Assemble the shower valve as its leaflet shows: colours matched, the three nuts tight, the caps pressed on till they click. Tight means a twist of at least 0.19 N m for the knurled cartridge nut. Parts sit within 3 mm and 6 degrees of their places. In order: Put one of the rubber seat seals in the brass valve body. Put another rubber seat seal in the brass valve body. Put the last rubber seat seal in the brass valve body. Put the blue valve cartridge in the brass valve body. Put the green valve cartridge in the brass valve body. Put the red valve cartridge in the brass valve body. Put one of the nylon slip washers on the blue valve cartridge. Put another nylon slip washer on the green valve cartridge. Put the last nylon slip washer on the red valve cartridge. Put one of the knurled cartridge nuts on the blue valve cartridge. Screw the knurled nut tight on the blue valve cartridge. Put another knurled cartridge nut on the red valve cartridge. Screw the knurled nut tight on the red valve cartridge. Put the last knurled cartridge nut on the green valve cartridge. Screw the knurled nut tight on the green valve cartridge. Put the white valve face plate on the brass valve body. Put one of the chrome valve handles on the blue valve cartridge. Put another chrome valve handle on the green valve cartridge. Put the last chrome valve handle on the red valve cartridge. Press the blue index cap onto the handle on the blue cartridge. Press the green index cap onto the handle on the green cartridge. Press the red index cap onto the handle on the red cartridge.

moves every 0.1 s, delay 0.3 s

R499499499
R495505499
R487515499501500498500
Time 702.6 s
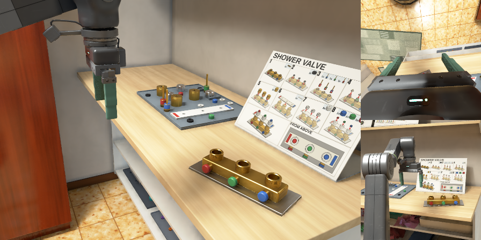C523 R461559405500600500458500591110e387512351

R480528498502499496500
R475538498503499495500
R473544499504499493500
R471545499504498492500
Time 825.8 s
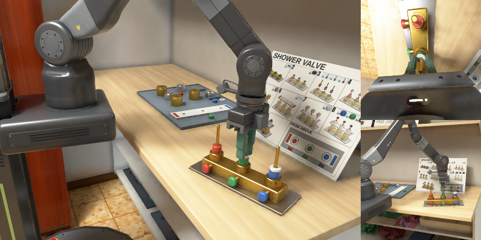C523 R541596424500600500568500573038e495462453

hold
hold
R499495501
R500491500
R508487494500496500500
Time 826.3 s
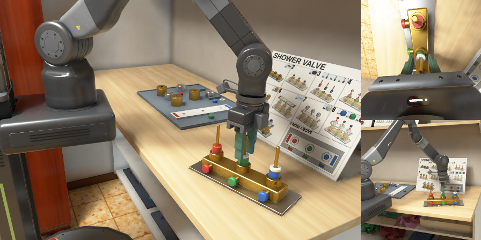C523 R541596424500600500568500573038e495462453

R517488490500492500494
R526494501500489500500
R529500518500489500500
R517499538500493499504
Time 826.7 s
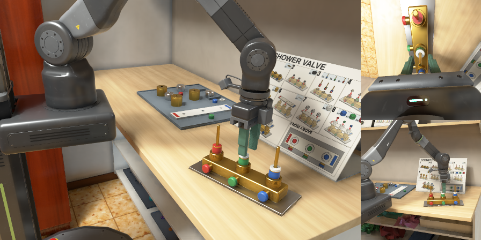C523 R545591422500600500564500577038e494461453

R502496550500498499500
R492492555500501499500
R489492555500503500500
R488492555500504500500
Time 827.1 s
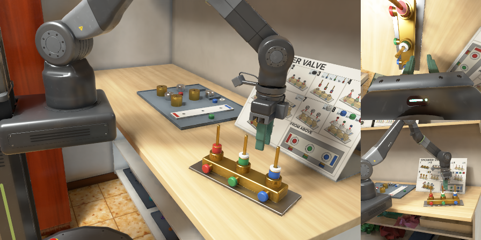C523 R553591438500600500556500583032e497462461

R488493555501503500500
R487493554501503500500
R486492554500504500500
R486493555500503500500
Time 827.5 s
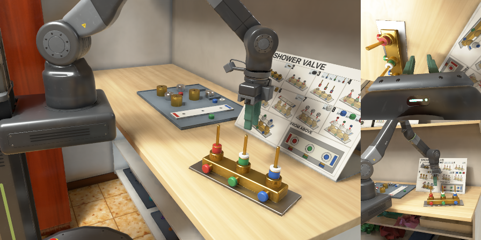C523 R549588462500600500560500580032e493457475

R487494555501503500500
R487494554501503500500
R487495554500503500500
R487496554500502500500
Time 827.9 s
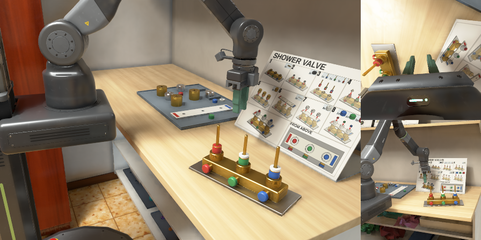C523 R545585483500600500563500577032e487453488

R488496555501501500500
R489496555501501500500
R490498555
R491500555
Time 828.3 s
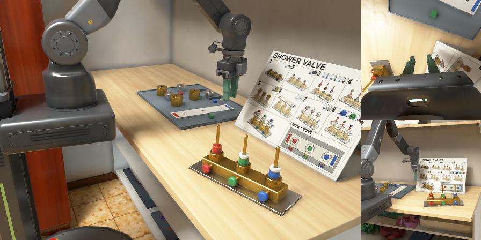C523 R540584507500600499566500575032e482452500

R492501554
R493502554501499500500
R495504555501498500500
R497506555501496500500
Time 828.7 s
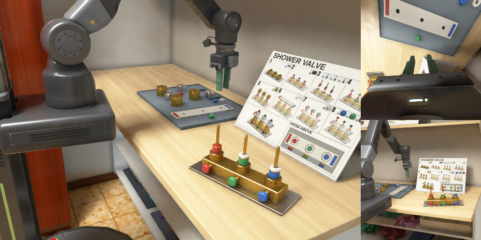C523 R537583531500600499566500575032e479455513

R499509554500495500500
R502512553500494500500
R506515552501492500500
R511520549501489500500
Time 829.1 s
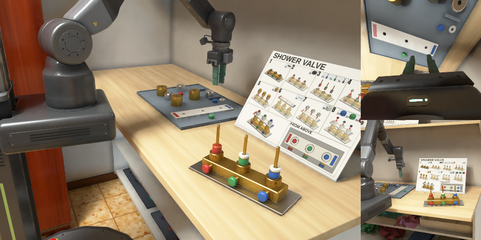C523 R537587558500600499562501579032e478462526

R515524543501487500500
R516524532501488500500
R514519519501490500500
R508510508501494499500
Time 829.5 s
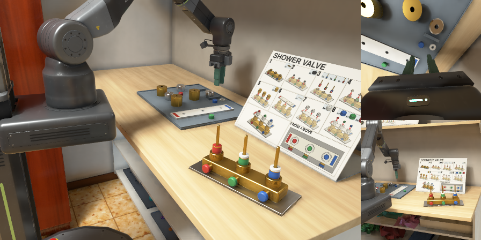C523 R542595576500600499550501587032e482477538

hold
R500499499
R500499499500500500500
hold
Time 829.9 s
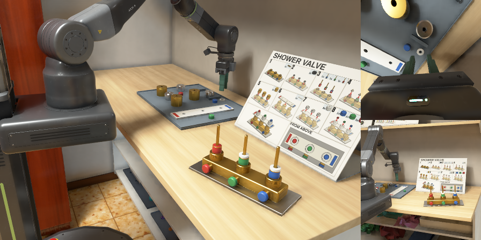C523 R546601582500600500541500591032e484484542

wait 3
R500499498
R500499496
hold
hold
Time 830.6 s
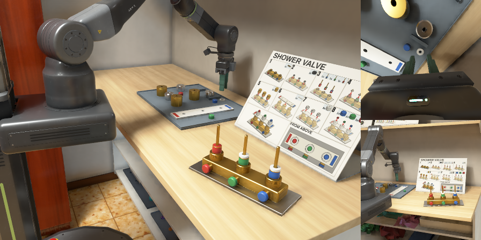C523 R546601582500600500541500591032e485484542

hold
R499512500
R499525500
R499529500
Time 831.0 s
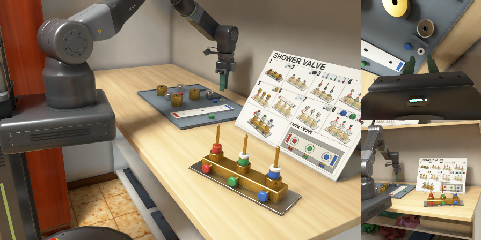C523 R546601581500600500541500591032e485484542

R499524499
R499514499
hold
hold
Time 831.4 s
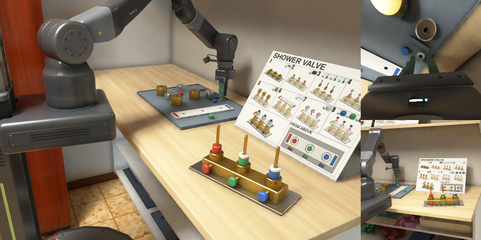C523 R546612582500600500541500591032e487491544

R499499499500500500488
hold
R500499499
hold
hold
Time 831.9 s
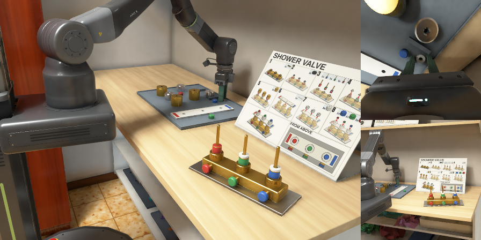C523 R546613582500600500541500591028e487492545

hold
R499492499501500500493
R499484497501500500504
R500481488500501500500
R500482477
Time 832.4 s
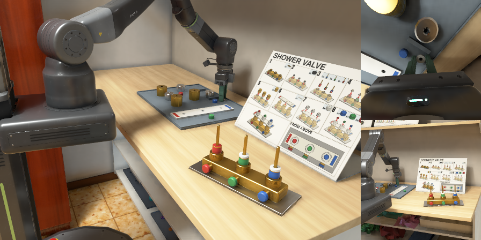C523 R546613582500600500541500591024e487491544

R500482464500502500500
R499482454500503500500
R497484449500503500500
R496485448500503500500
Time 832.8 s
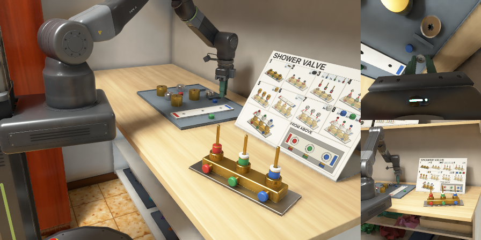C523 R546605575500600500542500591024e486482538

R495486448499504500500
R495486448499504500500
R494487448500503500500
R493487448500503500500
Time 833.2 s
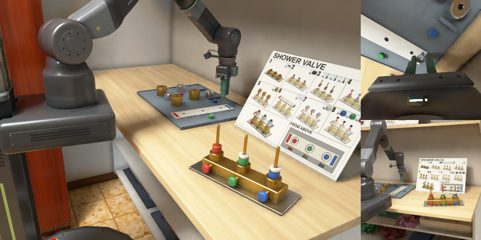C523 R544599554500600501547499588024e486470527

R492487448499504501500
R492487449499504501500
R492487449500503500500
R492487449500503500500
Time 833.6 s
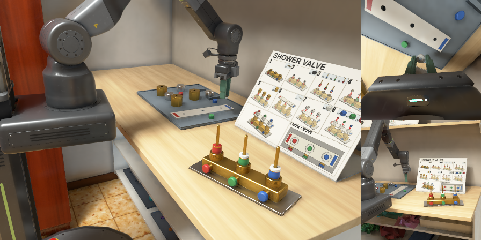C523 R541593531500600501551499586024e485461514

R491487448499503500500
R491488448499503500500
R491488449500503500500
R492487449500504500500
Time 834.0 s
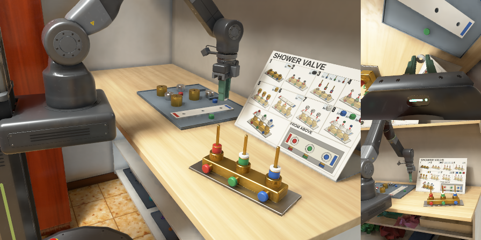C523 R537588509500600501556500583024e483453501

R492487449499504500500
R491487449499503500500
R491487449499503500500
R492487450499503500500
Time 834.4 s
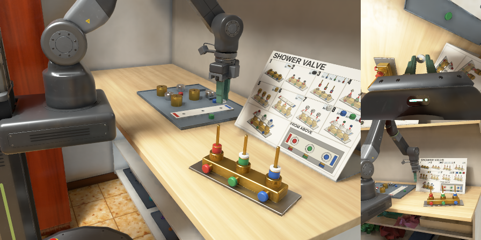C523 R533583487500600501560499580024e479447488

R492487450500503500500
R493486449500504500500
R493487449499504500500
R495487451499503500500
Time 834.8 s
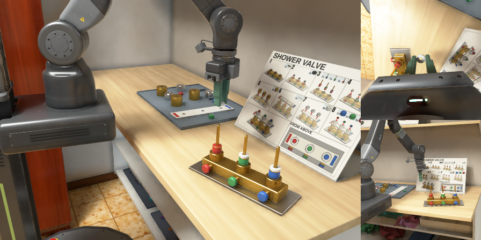C523 R529577465500600500563500577024e475443476

R496490460499502500500
R497493470499502500500
R499496485
R499498496
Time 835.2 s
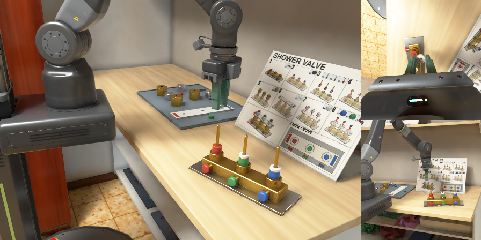C523 R526572444500600501567499574024e471441466

hold
hold
hold
hold
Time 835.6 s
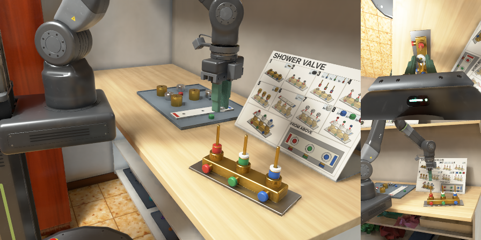C523 R526571438500600500568500573024e471441464

R499500501
R499500502
hold
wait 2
R499512501
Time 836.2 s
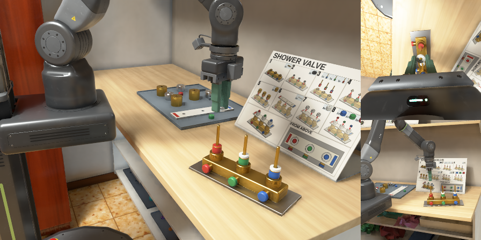C523 R526571439500600500568500573024e471441464

R498523502
R498525502
R499520501
R499518500
R499519500
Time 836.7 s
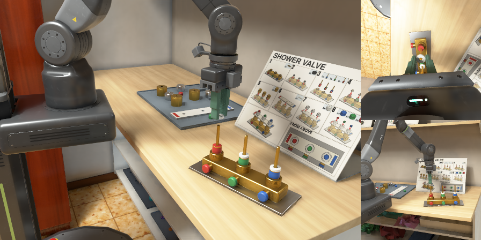C523 R525579439500600500568500573024e477445464

R499524500
R498529501
R499526501
R499518501
